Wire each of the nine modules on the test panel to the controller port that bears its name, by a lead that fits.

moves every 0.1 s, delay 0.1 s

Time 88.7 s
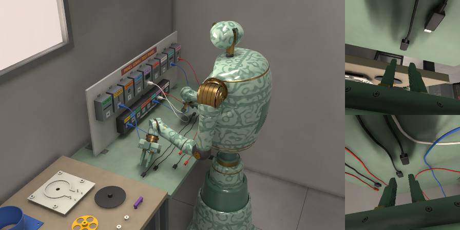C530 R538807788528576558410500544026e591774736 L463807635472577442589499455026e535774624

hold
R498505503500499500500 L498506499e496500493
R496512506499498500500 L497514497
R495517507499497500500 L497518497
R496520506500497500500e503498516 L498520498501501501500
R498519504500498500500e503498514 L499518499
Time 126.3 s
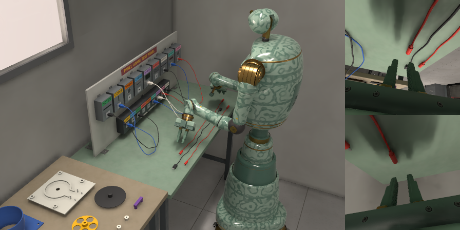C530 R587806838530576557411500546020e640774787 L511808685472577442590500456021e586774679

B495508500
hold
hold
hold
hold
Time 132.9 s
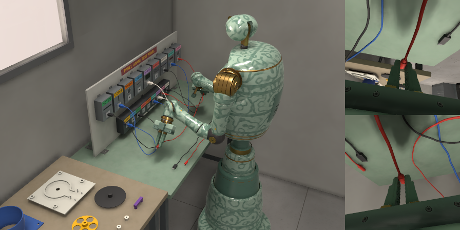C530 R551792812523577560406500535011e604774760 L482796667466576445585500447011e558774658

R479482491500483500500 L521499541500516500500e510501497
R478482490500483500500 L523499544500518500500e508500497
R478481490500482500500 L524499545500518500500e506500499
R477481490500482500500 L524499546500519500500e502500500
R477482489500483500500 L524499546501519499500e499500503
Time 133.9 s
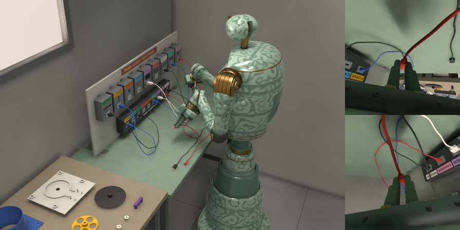C530 R526771801480576562405500469011e596771770 L508795716439576478533500406011e558773662

R476482490500482500500 L506501550500518499500
R475483492500482500500e487492518 L493502549501518499500
R474484493500482501500 L479503545501518500500
R473486494500482500500 L466504537501519500500
R472488496500483500500 L458505531500519499500
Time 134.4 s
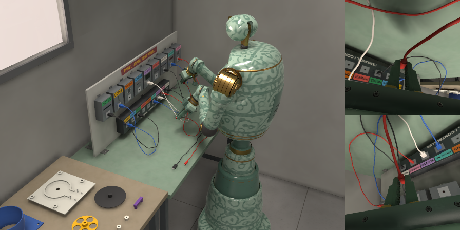C530 R513762796460575552421500439011e589766779 L505797742435576500500499400011e540768671

R471490498499483500500 L454504528500519499500
R471492501499482501500e491483531 L454504527501519500500e451475500
R471494504500482501500e494481534 L456504525501518500500e456474499
R471496506500483501500 L458503522501517499500e464475502
R472498508500486500500 L463502519501513499500e474478505
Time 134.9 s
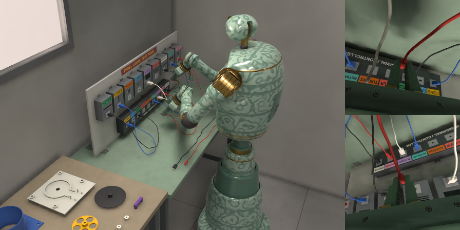C530 R496758796445575537445501417011e583757794 L481800757439576522466499406011e516756673

R473500510500490500500 L467501517501509500500e482481509
R476502511 L471501514500505500500e488484512
R480502510499499501500 L475500512e493486514
R485501508 L481499509e497489512
R490501505 L487499505e498493508
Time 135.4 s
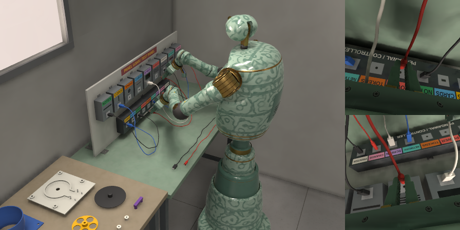C530 R483758801441576529456500410011e578751798 L465801765443577528455499411011e511747680

R495500502 L494499502e499496504
hold
L500499500
hold
hold
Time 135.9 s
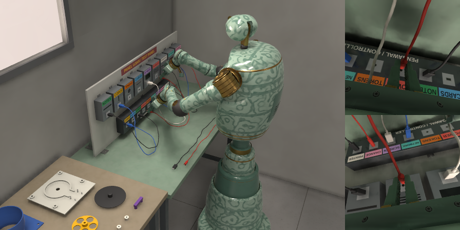C530 R481758802441575529456500410011e577750798 L463801766443577529455500411011e511746681

hold
hold
hold
R498498504500499500500 L496499500501501501500
R495497507500499501500 L492498501
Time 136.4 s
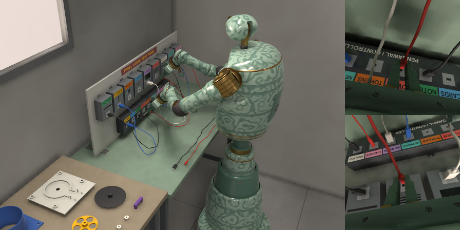C530 R481758802441575529455500410011e577750798 L463801766443577529455500411011e511746681

R494498506 L492498502
R495499503 L495499502
R496499502 L496500502
R496499501 L497499502
R497499502 L497499501
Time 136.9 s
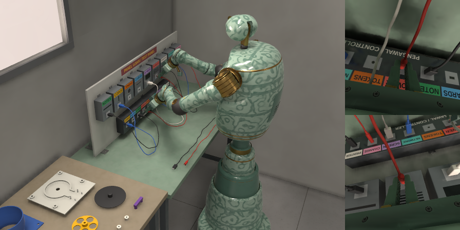C530 R478758805440575528456499410011e575748799 L459801767442576530454500411011e510744682

L498499501
hold
hold
R496499502 L496499502
R493499504 L492499504
R491499505 L491499504
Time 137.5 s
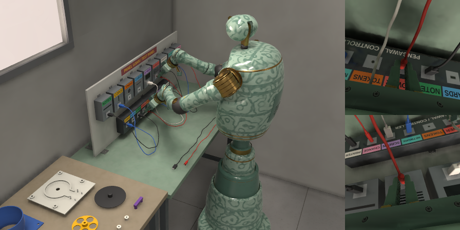C530 R477758805441575528456500410011e575748799 L459801767443576530454500411011e510744683

R491499505 L491499504
L493499504501500501500
hold
hold
R498500501 L498499501
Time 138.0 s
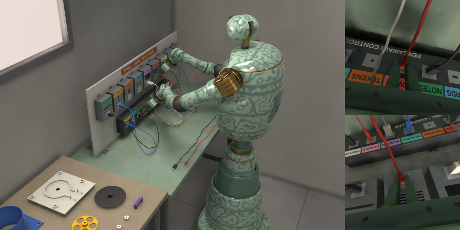C530 R476758806441576528456500410011e573747799 L458801768443577529454500411011e510743685

R502499500 L501500499
R502499499 L502500499
hold
hold
R502499500500499500511 L501499499500500500511
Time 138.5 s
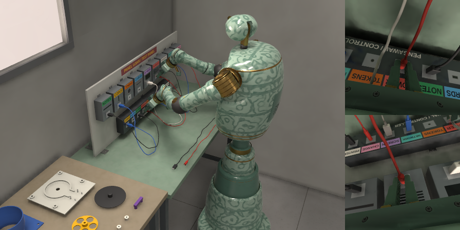C530 R476758806440575529456500410011e574748799 L458801768442576530454500411011e510744684

hold
R501499499500500500500
L501500500
R502497499 L503497499
R506493497 L507492496
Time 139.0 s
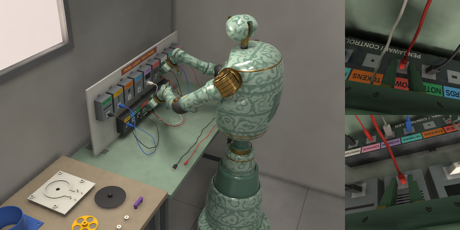C530 R477758806440575528457500410022e575748799 L458801768442576530454500411022e510744683

R513489494 L516488491
R519487490 L526487487e499511479
R526489487500502500500 L535489482e502515475
R532495486500506500500 L543492479e508520474
R535503487500511499504 L547496477500500500504e513523475
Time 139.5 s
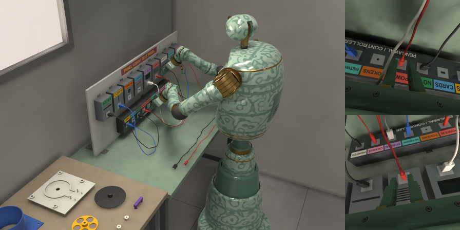C530 R487752801441575530455499411022e580752798 L471795761442576530454501411022e511752671

R535509491500514499500 L548498476e517522477
R535514496500516500500 L545499476499497500500e522521483
R535517499500517500500 L542500476499492500500e528522489
R534519501500517499500 L537501474500487500500e534523493
R534520503500517499500 L532501471500483500500e539522494
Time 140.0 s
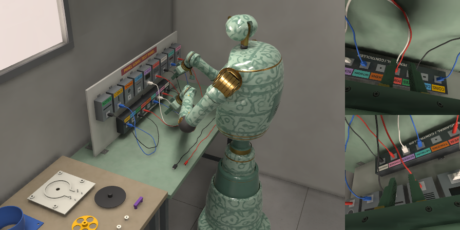C530 R504758798449575543434499424026e587761790 L494794749441576527458500409026e520761663

R534521503500517499500 L526502467500481500500e541520493
R534521503500517499500 L521504462500480500500e540517489
R533521504500517500500 L516505460500480500500e537514486
R533521504500517500500 L510506458499481500500e533511484
R533521503500516499500 L505507456499481500500e530508483
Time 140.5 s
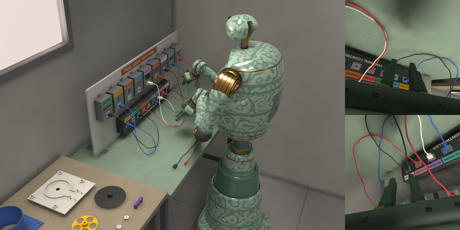C530 R522769800465575556414499449026e600769781 L507795730435576507491502400026e540771657

R532521503500516499500 L500507456500480500500e526506483
R533521503500517500500 L498508456500480500500e523504483
R533521503500516500500 L497508457499481500500e521502484
R533520503500516499500 L497508457499481500500e520501485
R533520503500517499500 L497508457500481500500e520501486
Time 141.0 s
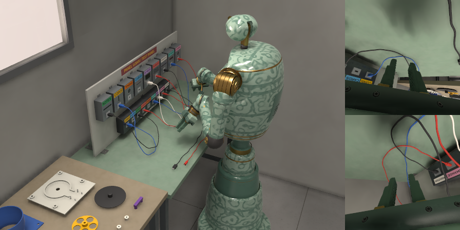C530 R540781802484576563403499477026e613773773 L507799707438576484526501404026e554774647

R533520502500516500500 L497507457500481500500e519500487
R533521502500516500500 L497507457499481500500
R534521502500517499500 L498507457499481500500
R533520502500516499500 L498507458500481500500
R531519502500515500500e517499490 L498507458500481500500
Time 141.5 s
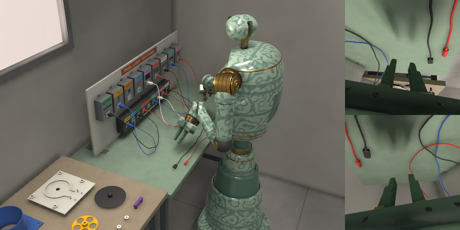C530 R560794804508576564401500512026e627774763 L505804681449577461561501421026e566774638

R530519501500515500500e515498491 L498507459500481500500e521498500
R527517501500514500500e512498490 L498506462500483500500e520498503
R524515501500512500500 L499506466500485499500e513498502
R520512501500509500500 L499505472500487500500e507499500
R515509500500507500500 L500504478499490500500e504500500
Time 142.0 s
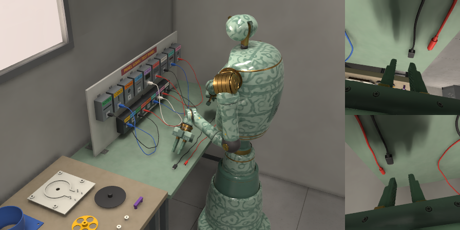C530 R574803805522576561406499535026e633773759 L504807661463577448582501443026e573773638

R512507501500506499500 L500502483499492500500e502500500
R509505501500505500500 L499501488500494500500
R505503500500503500500 L499501492500497500500
hold
hold
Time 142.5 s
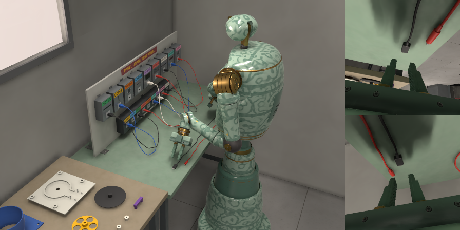C530 R580807805529576558411500545026e635772757 L504808653471577443589501455026e575773637

R500500500 L500500501500500500500
hold
R501503500 L500503499
R502509502499500500500 L499508497
R502515503499501500500 L498514496
R501519503 L498517497
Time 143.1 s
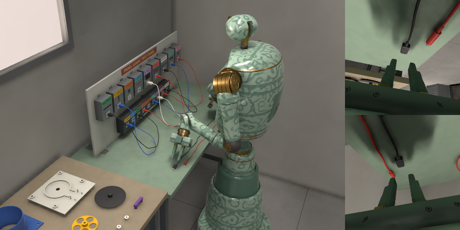C530 R580809805529576558411500545026e635772757 L504810652471577443589501455026e574773637

R501519501 L499517498
R501516500e502499508 L500515499500500500500
R501512500e501499507 L500511500
R500509500e500500505 L500508500
R500505500 L500505500
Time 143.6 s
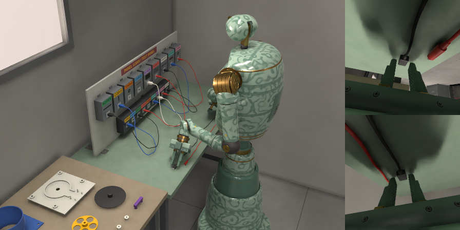C530 R581819806530577557411500546026e636772761 L503819651471576443589500455026e572773634

hold
R500500500
R500500500500500500474 L500500500500500500474
hold
hold
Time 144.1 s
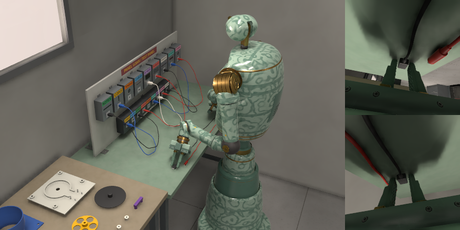C530 R581820806529577557411500546017e636772762 L503820651471577443589500455017e572773634

hold
R500498500 L501499500
R500494500 L501494501
R500488499 L500488501e501500501
R499481498 L501481501e503500503
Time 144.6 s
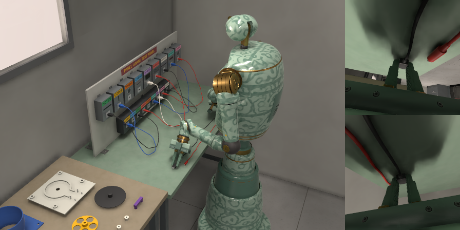C530 R581817806529577557411500546017e636772761 L503817651471577443589500455017e572773634

R499476498 L501476501e505500507
R499478499 L501477501
R499483499 L501482501
R500490499 L501490500
hold
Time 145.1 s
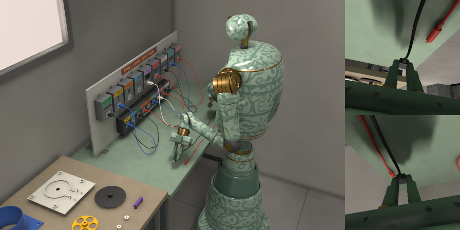C530 R580807805529577557411500546017e635772757 L504808652471577443589500455017e575773637

L500500500
hold
hold
hold
hold
R495497498500498500500 L497499504500503500500
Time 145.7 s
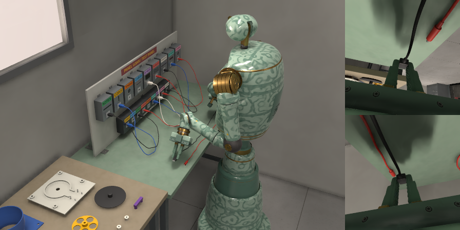C530 R580807805530577557411500546017e634772756 L503808652471577443589500455017e575773638

R489493496500495500500 L494498510500506500500
R482489493500492500500 L491498516500509500500
R476486490500489500500 L487497521500512500500
R469482487500486500500 L484497526500515500500e479502497
R464480484500484500500 L483497529500517500500e476501496
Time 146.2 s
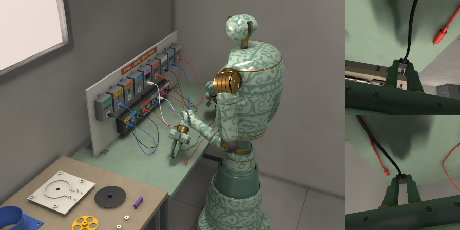C530 R571802801521577561405500532017e629773756 L499806660462576448581500441017e568774637

R462478483500482500500 L483496531501518500500e475500498
R461477483500482500500 L482496531501518500500e475500499
R461477483500482500500 L483497531500517500500e474499500
R461477482500482500500 L483496532500518500500e473498500
R461478482499482500500 L483496532501518500500e472497500
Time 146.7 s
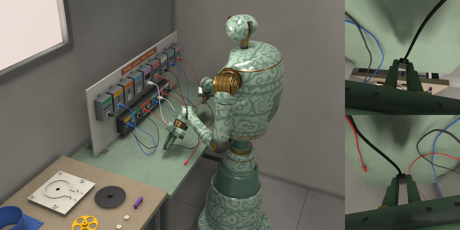C530 R550789792500576565400501499017e616775758 L489805677447576463557500418017e554773637

R461478482500481500500 L483496532501518500500e472496501
R461478482500482501500 L483496532500518500500e472495502
R461477482500482501500 L483496532500518499500e472494503
R461477481500481500500 L483496532501518500500e472493503
R461477481499481500500 L484496532501518500500e472491503
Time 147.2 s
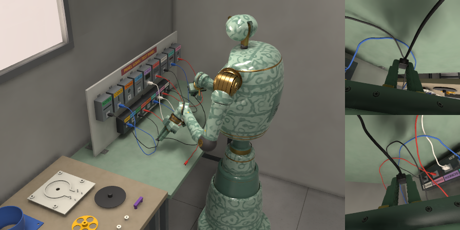C530 R528777782477576561406501465017e600773760 L479803695438577483526499403017e539771639

R461477481499482500500 L484496532500518500500e472490504
R461478480500482500500 L484496533501518500500e472489505
R461477480500482501500 L484496532501518500500e472488505
R462477481499481501500 L484496532501518499500
R462478481499481500500 L483496531500518500500
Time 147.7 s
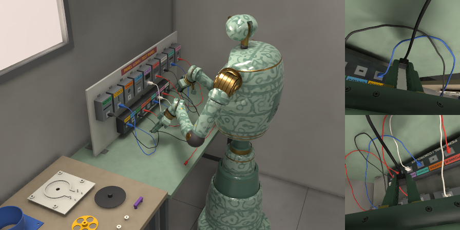C530 R507764771458576549424501435017e582767762 L470801713436577505492500400017e524764642

R461478482500482500500 L482497531500518500500
R461480485500483501500e470479517 L481498530501518500500
R462483488499484501500 L480498528501517500500
R464487493499487501500 L480499525501513499500
R466491498499491501500 L479499522501509499500
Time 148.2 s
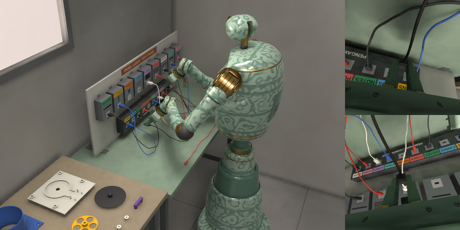C530 R485753762445576534449501414017e566755769 L460800729441577524461499408017e512757647

R471497504499495500500 L479500517500505500500
R477500508 L480501513e490490515
R484502508500500501500 L485501509
R489502506 L490500505
R495501503 L496500502
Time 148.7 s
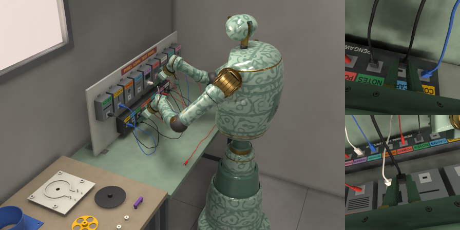C530 R472752764443576530455501411017e560748774 L449801737443577528456500410017e507752654

L499499501
hold
hold
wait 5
L497499501
L493498502
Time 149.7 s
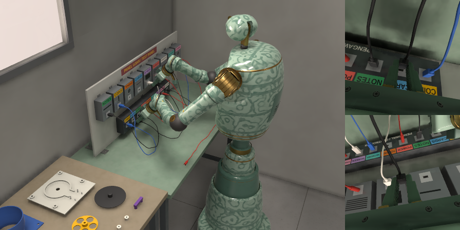C530 R471753765442576530455500411017e560748774 L449801737443577528456500410017e507752655

L493498502
L495499502
L496499502
L496499502501500500500
L497500501
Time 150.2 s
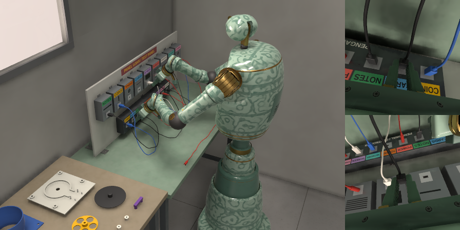C530 R471753765442576530455501411017e560748774 L446801738443577528456500410017e506751657

L497500501500500500500
hold
hold
L496500501
L495500502
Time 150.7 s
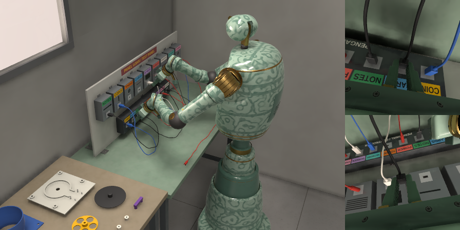C530 R471752765442576530455500411017e560748774 L445801738443577528455500410017e506751658

hold
hold
L503500498
L510500495
L511500495
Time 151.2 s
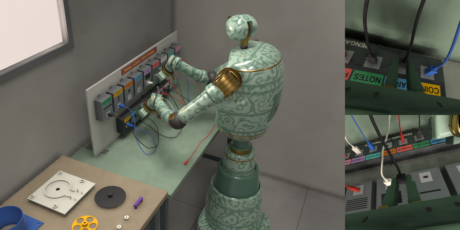C530 R471753765442576530455500411017e560748774 L446801738443577529456500410017e506751657

L505499497
hold
hold
hold
hold
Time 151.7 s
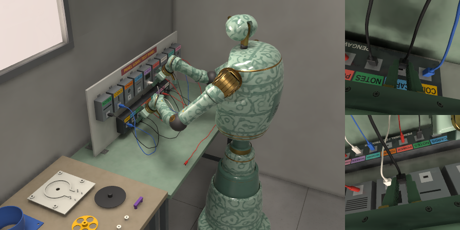C530 R471753765442576530455500411017e560748774 L448801737443577528456500410017e507752655

L498499501
L495499502
L495500503
L497500502
L497499501500500501500
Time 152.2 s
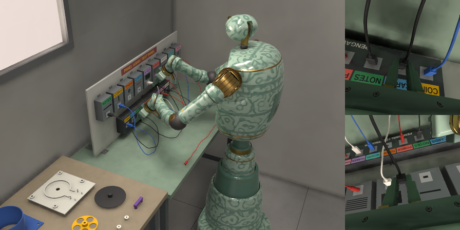C530 R471753765442576530455500411017e560748774 L446801738443577528456500410017e507751657

L496498502
hold
hold
L495499502
L492499504
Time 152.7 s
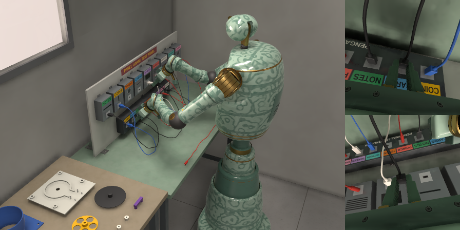C530 R471753765442576530455500411017e560748774 L445801738443577528455500410017e506751658

L491499504
L490499505
hold
hold
hold
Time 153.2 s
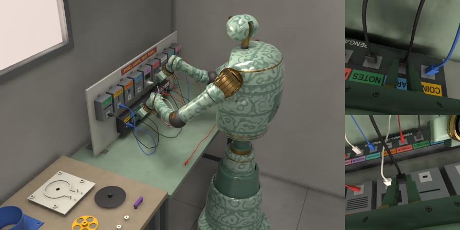C530 R472752764442576530455501411017e560748774 L444801739443578528456500410017e506750659

hold
L497499501
L501499499
L502499499
hold
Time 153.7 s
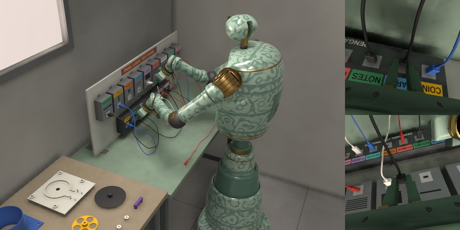C530 R471753765442576530455500411017e560748774 L444801739443577528455500410017e506750659

hold
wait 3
R501499500 L501499499
L501499499500500500511
hold
hold
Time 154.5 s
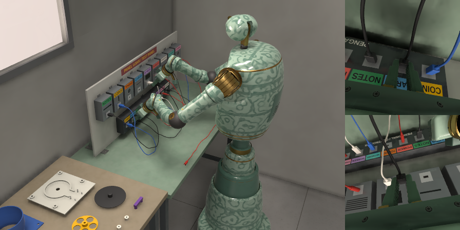C530 R471753765442576530455500411017e560748774 L444801739442576529455500411028e506751658

hold
L503498499
L507493497
L512489494
L519487490
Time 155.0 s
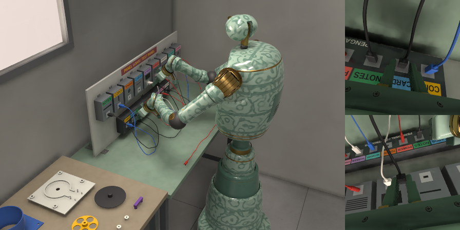C530 R471753765442576530455500411017e560748774 L446799738442576529455500411028e507752655

L528488486
L536491482
R499500498 L541494480e514512472
R497501494 L543497479e515511473
R493502488 L543499478e518511475
